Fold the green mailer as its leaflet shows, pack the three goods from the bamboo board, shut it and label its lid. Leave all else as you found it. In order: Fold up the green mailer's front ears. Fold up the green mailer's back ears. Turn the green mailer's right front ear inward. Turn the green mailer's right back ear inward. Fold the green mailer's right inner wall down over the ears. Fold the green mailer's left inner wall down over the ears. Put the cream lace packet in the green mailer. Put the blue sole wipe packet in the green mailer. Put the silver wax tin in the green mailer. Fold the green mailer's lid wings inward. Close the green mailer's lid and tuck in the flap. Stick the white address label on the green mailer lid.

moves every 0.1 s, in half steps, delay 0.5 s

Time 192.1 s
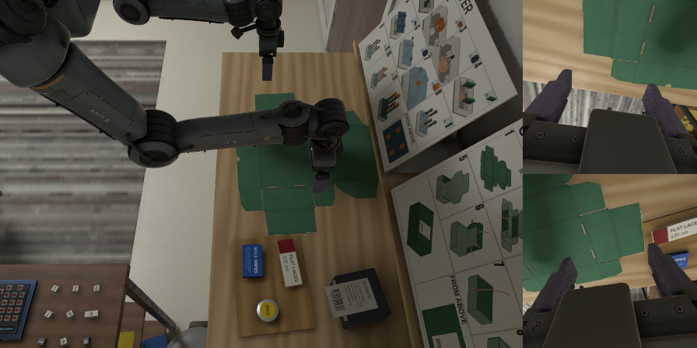C560 R539711374500600500502500400094e449657361 L507712469500600500502500400094e418665479

hold
R501500499
R503502494497500497500
R505502486493502493500
R509504478491502489500
R511506472489502485500
R510508471488502481500e483506456
R506510473489500479500e480506444
R497512476492498479500e477504442
R486518485496496480500e472502438
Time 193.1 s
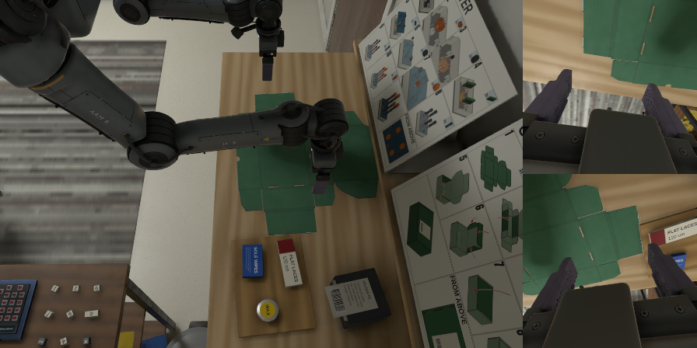C560 R539712372503600496501496400094e448658357 L507712469500600500502500400094e418665479

R471524493501492484500e471498434
R453532498505492488500e469496432
R435536501507492495500e468492434
R415540502510490504500e469488435
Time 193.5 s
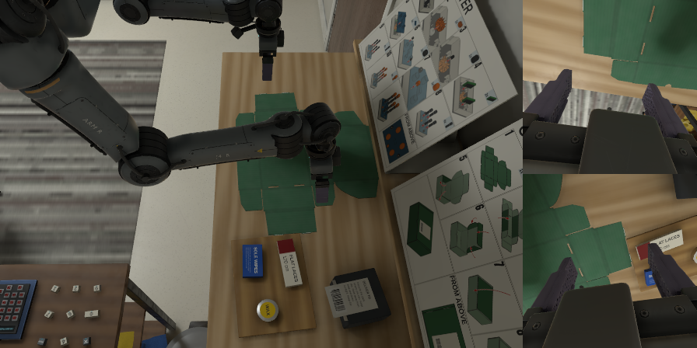C560 R541714365518598487499487401094e444659346 L507712468500600500502500400094e418665479

R399542499512492511500e470484438
R386542492511494518500e473482443
R380538487510496522500e476482449
R384532480507498525500e481482456
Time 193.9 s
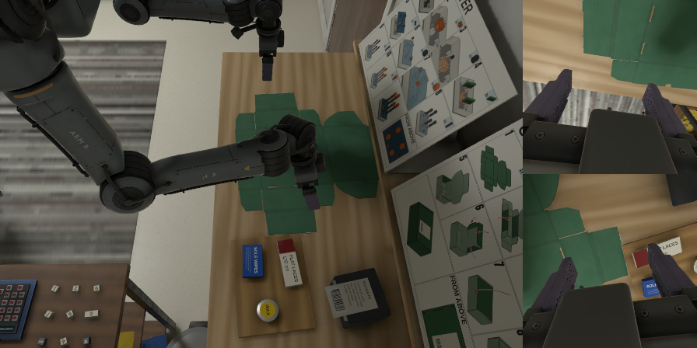C560 R535718364529595488502487401094e439658334 L507712468500600500502500400094e418665479

R394524478504500525500e485482463
R410516478501500523500e488484471
R429512480500500518500e492488479
R455506487501500511500e495494488
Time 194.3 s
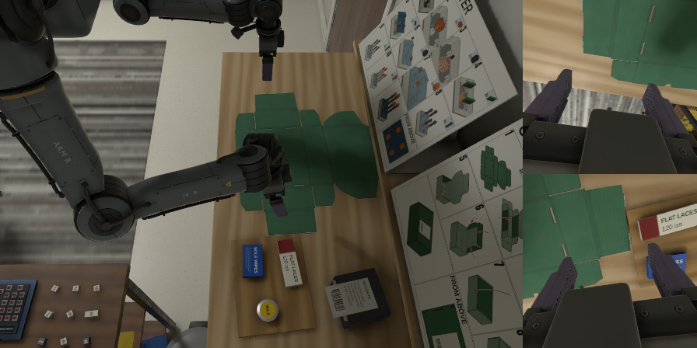C560 R510728363521598498509496400094e431654317 L507712469500600500502500400094e418665479

R480502493500500506500e500498494
hold
hold
hold
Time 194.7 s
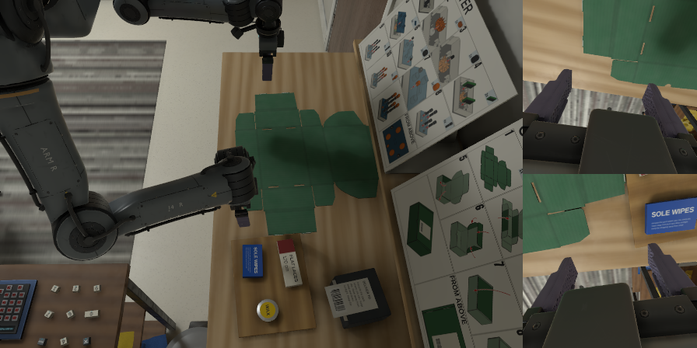C560 R490733359506600500509499400094e428651311 L507712468500600500502500400094e418665479

hold
hold
L505498497501500499500
L514494494503500494500
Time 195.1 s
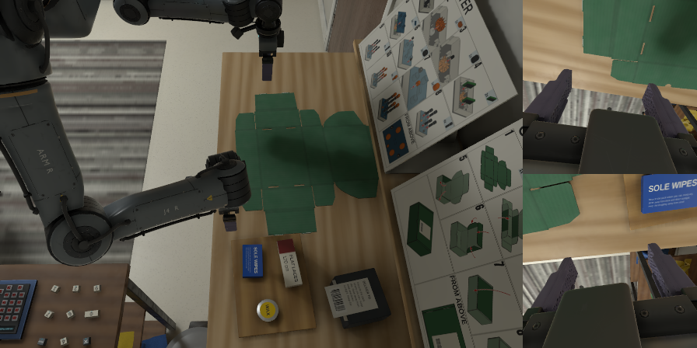C560 R484734357500600500509500400094e427650309 L507712469500600500502500400094e418665479

L523492489505500491500
L530490481506500487500
L538486475508502483500e515496516
L542482468506502478500e518496516
L543482458504502477500e521496524
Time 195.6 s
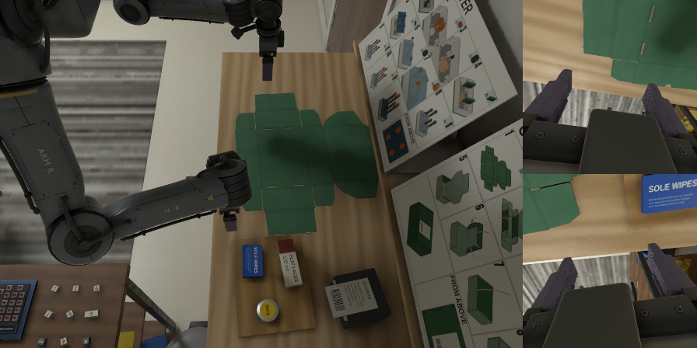C560 R484734357500600500509500400094e427650309 L508711468501600501502501400094e418665480

R500500500 L540484450503502476500e526494528
L534486444499504475500e527492532
L525490439494506476500e526490534
L513496434492506479500e529488537
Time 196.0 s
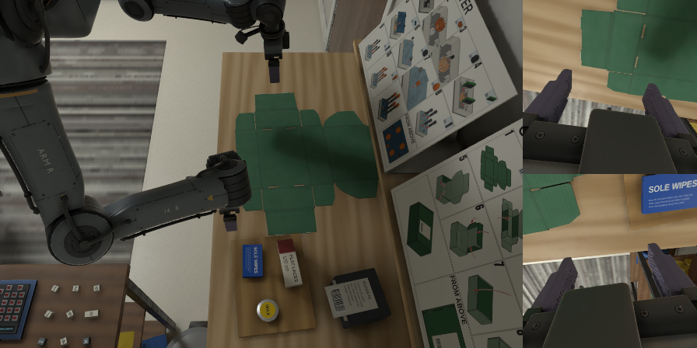C560 R484734357500600500509500400094e427650309 L515709463512599506502506400094e422664485

L498506434491506484500e530486538
L481516437488508489500e529484539
L466526445486508495500e526482540
L449536457486508504500e526480540
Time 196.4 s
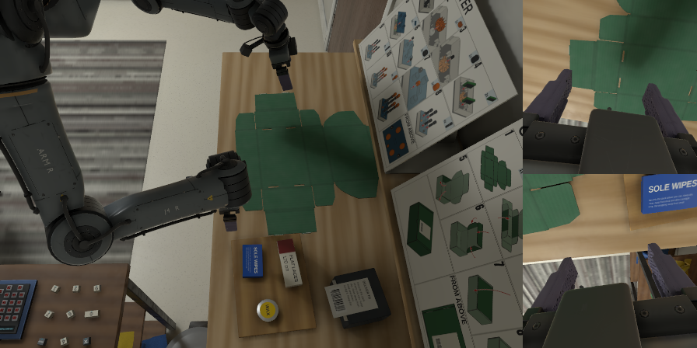C560 R484734357500600500509500400094e427650309 L524705452531595507501507400094e429662492

L435546474488506511500e525480538
L427550491488502516500e522478538
L418554507493500520500e520478537
L415554523497498524500e520476534
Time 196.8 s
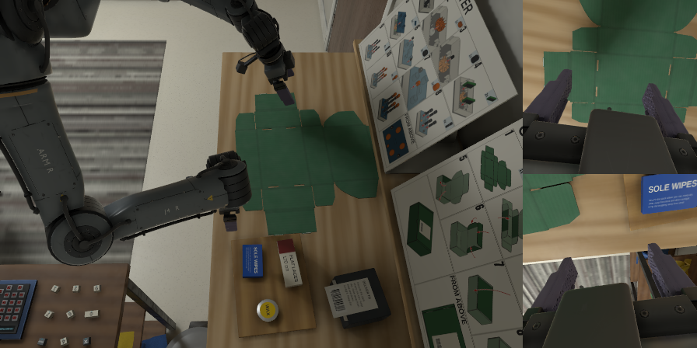C560 R484734357500600500509500400094e427650309 L522707438542591498496500400094e436658501

L416550537500494527500e517478532
L419544548503492527500e516478530
L425538554507492525500e514480526
L432532555508492524500e513482522
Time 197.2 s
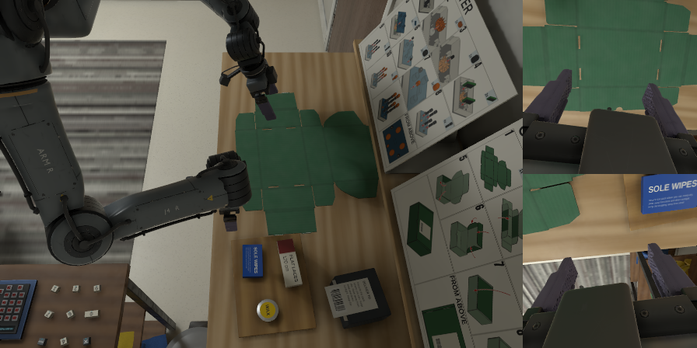C560 R484734357500600500509500400094e427650309 L507717433534593489494491401094e442653511

L443524551508490521500e511484518
L454518545508492518500e506488514
L467512534508494512500e505490510
L477506523506496508500e505494507
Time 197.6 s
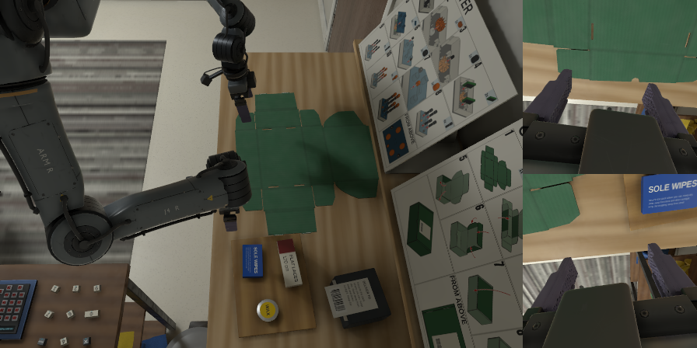C560 R484734357500600500509500400094e427650309 L489728442516598492500492400094e445648518

L491502510e503498503
hold
L500500500
hold
